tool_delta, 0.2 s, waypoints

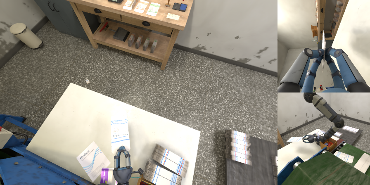R -95 690 -80, -11 17 98, -69 70 -20, 0, tips 0 -8 145, 9 1 145, 1 8 145, -8 -1 145. Base. Camera 1637, 0 93 36, 100 0 0

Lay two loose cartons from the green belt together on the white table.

R500500499t499527478i468492476m501468475r534502472 B515512492
